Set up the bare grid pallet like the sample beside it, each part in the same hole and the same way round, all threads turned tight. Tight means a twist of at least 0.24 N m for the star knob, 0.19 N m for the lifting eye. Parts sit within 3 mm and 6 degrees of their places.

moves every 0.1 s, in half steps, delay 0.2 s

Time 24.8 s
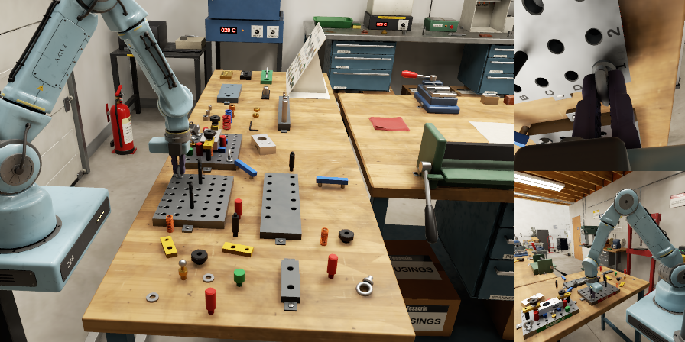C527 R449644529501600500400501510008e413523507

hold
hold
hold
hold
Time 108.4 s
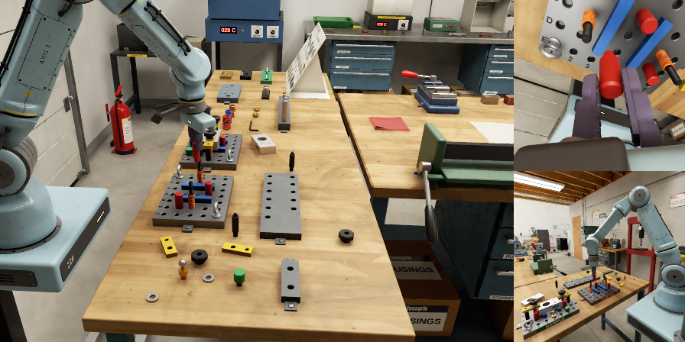C527 R460619518501600501561500420018e416513474

R493570507
R500552500
R499530499
R500512500500500500500
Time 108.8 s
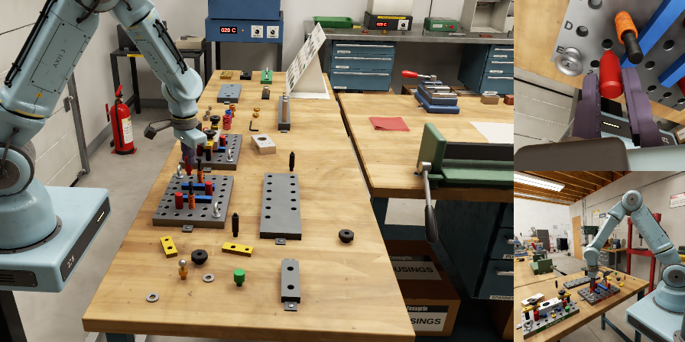C527 R455633523500600501561500420018e422518482

hold
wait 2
R500500500
R500504500501500501500
R500508500503500503500
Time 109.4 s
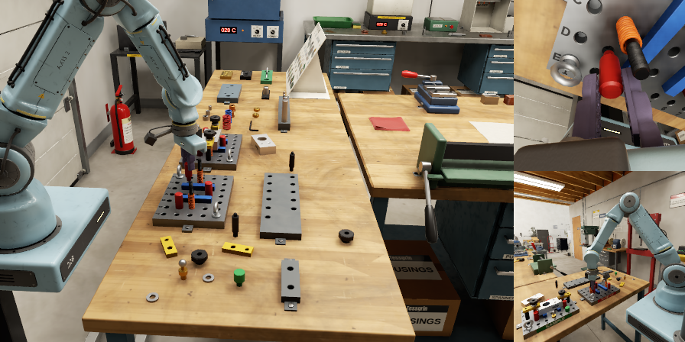C527 R455636523500600501561500420018e424520484

R500510500
R500510500
R500508500
R500508500
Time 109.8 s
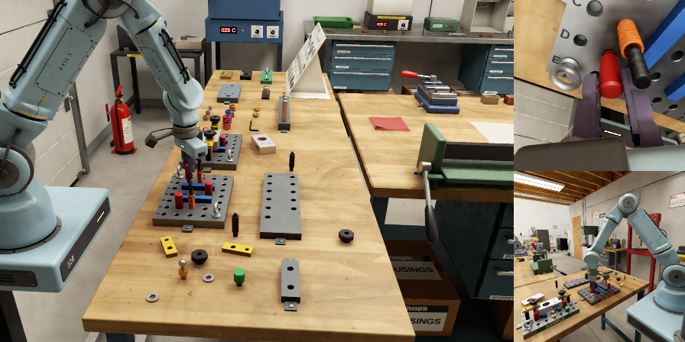C527 R455638523499600502560502420018e426521484

R500510500
R500510500
R500508500
R500508500
